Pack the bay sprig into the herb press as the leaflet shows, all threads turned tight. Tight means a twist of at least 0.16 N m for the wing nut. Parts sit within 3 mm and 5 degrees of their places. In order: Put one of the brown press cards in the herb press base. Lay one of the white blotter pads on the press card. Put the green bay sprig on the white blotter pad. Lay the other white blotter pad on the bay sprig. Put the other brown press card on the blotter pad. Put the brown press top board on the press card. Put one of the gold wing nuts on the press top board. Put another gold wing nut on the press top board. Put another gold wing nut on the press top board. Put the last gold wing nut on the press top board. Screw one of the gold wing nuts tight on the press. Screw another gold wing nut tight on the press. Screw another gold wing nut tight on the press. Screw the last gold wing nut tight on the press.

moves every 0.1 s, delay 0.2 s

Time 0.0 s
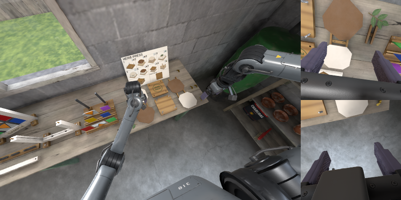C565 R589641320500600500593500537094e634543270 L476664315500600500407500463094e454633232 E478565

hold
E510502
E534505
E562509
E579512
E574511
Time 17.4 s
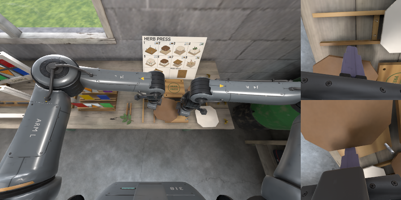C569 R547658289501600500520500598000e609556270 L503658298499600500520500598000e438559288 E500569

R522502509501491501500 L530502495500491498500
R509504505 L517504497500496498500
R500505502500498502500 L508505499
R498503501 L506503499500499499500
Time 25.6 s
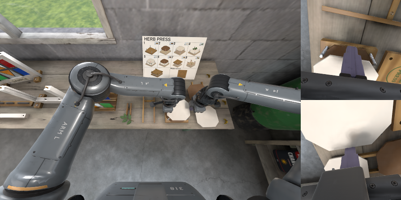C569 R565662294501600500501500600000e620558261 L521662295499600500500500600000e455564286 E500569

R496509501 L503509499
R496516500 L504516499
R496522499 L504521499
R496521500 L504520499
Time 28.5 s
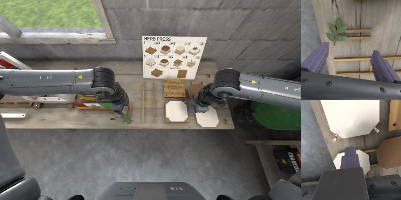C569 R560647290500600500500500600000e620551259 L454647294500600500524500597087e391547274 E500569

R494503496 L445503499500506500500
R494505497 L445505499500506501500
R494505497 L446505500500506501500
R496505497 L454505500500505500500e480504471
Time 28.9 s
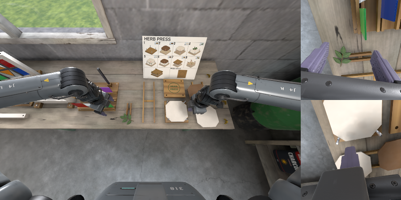C569 R557648289500600500500500600000e619551261 L430648294501600500532499595087e372549258 E500569

R497505498 L465505500500503500500e487502479
R499503499 L481503500500502501500e492505489
Le497503497
hold
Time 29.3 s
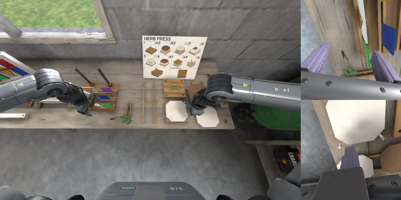C569 R555650288500600500500500600000e617552263 L409650294501600500539500592087e362551246 E500569

R500500500
hold
L500500500
B498496500
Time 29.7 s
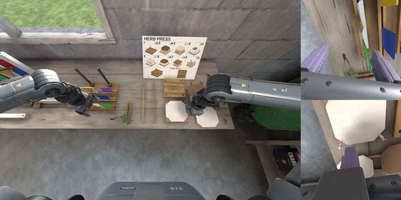C569 R555651288500600500500500600000e617553263 L408651293500600500540500592087e362552245 E500569

B493485500
B488471500
B483460500
B482456500
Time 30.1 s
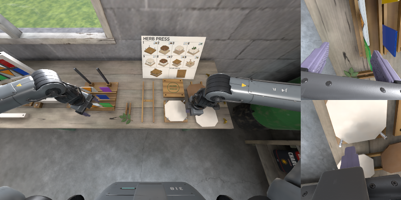C569 R554651288500600500500500600000e616553263 L407650294499600500540500592087e361552245 E500569

B484462500
B490475500
B496489500
B500489500
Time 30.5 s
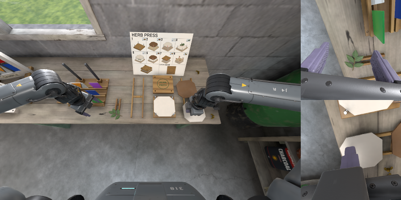C569 R555650288501600500500500600000e617553263 L408651293500600500540500592087e361552245 E500569

B501476500
B500462500
B500455500
B500458500
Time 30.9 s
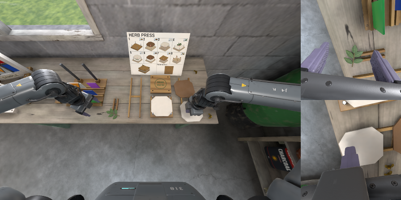C569 R554651288500600500500500600000e618553263 L407650294499600500540500592087e363552245 E500569

B500471501
L497499500 B500488501
hold
hold
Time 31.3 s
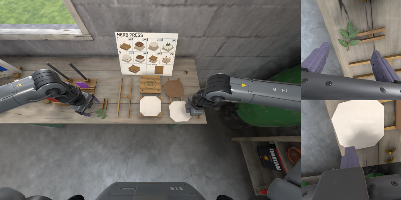C569 R555650288501600500500500600000e617553263 L408651293500600500540500592087e361552245 E500569

hold
hold
hold
hold
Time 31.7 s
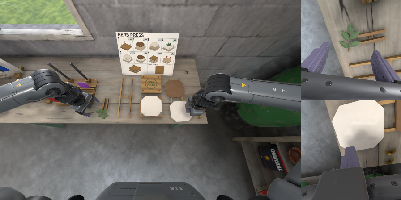C569 R555650288500600500500500600000e617553263 L408650293500600500540500592087e362552245 E500569

L500517500
R501500500 L502534500e502519508
R502500499 L502539499e502525508
R502500499 L501534500e501521506
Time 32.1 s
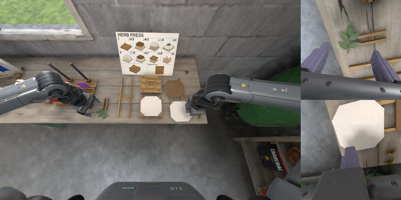C569 R555651288500600500500500600000e617553263 L408653294500600500540500592087e362553246 E500569

L500521501e501515503
L500509501e499506500
L500502500
hold
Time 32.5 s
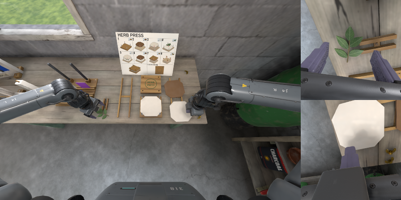C569 R555650287500600500500500600000e617552262 L408667294500600500540500592087e363562249 E500569

hold
hold
L504504496506503497500
L508509493512505494500
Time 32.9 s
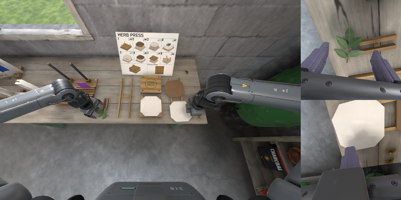C569 R555651287500600500500500600000e617553262 L409668294500600500540500592087e363563249 E500569

L507517493511504494500
L505521498507502496500
L503519502
L502513502
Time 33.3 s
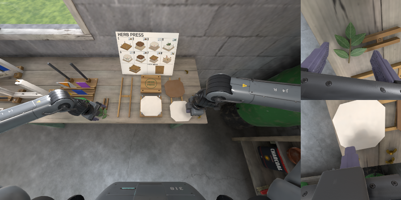C569 R555651287500600500500500600000e618553263 L411672292506599512544486589087e359566241 E500569

L500507501
hold
L500500500
L500500500500500500497
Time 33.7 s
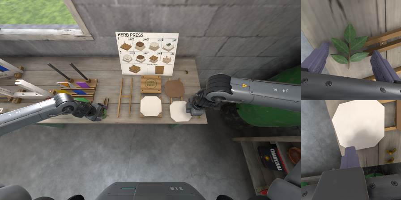C569 R555651287500600500500500600000e617553262 L412678292508599515544483588087e359568242 E500569

L500500500500500500496
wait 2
L500500500500500500497
hold
L500500500500500500497
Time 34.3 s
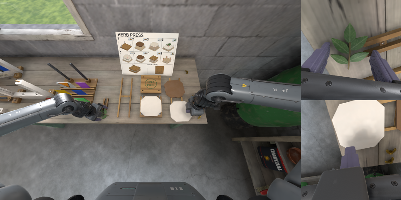C569 R555651287500600500500500600000e617553262 L412678292508599515544483588083e359568242 E500569

hold
L500500500500500500497
hold
hold
hold
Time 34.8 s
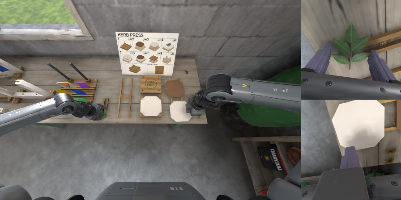C569 R555651287500600500500500600000e617553262 L412678292508599515544483588075e359568242 E500569

L500492500
L501482500
L507473501500503500500
L515470502499507501500
L532477504498513501500
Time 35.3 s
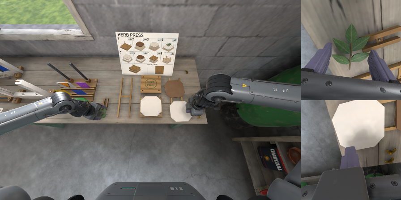C569 R555651287500600500500500600000e617553262 L412673292508599515545483588075e358567240 E500569

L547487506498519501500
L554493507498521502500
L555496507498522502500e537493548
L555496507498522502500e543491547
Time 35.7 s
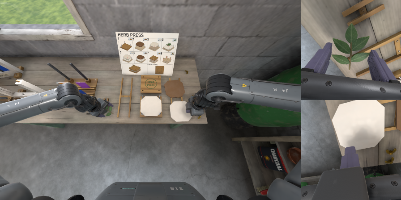C569 R555651287500600500500500600000e617553262 L428664294509599511564486576075e363564249 E500569

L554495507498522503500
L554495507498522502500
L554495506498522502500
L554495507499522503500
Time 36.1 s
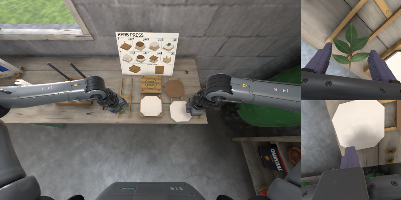C569 R555650287500600500500500600000e617553262 L452662297507600505586491550075e382561270 E500569

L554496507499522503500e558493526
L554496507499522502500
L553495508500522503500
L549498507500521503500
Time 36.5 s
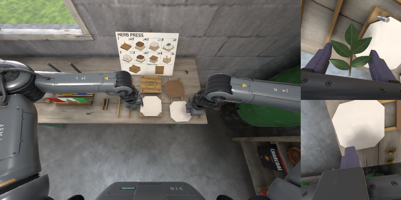C569 R555651287500600500500500600000e617553262 L476660300504600500598496519075e406559283 E500569

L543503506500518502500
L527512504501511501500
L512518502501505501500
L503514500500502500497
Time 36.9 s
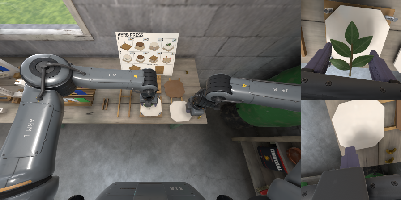C569 R555651287500600500500500600000e617553262 L496661303500600500599500490075e430558288 E500569

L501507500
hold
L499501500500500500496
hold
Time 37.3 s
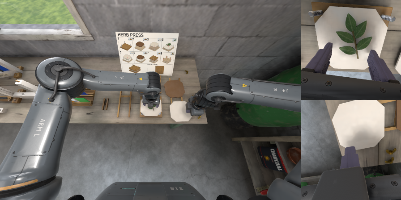C569 R555651287500600500500500600000e617553262 L498666303500600500599500487073e435562288 E500569

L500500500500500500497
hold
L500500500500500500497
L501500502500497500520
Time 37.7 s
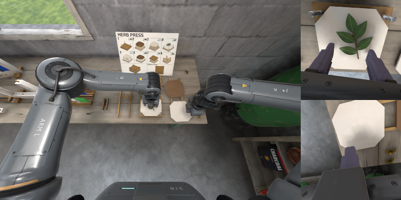C569 R555651287500600500500500600000e617553262 L498666303500600500599500487067e435562288 E500569

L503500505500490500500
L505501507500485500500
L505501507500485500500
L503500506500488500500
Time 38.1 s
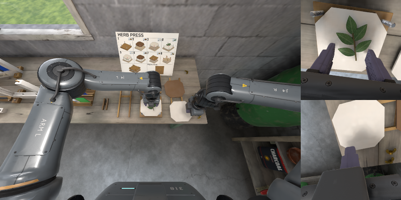C569 R555651287500600500500500600000e617553262 L499666304500600500600500494064e435563288 E500569

L502500504500493500500
L501500502500497500500
hold
hold
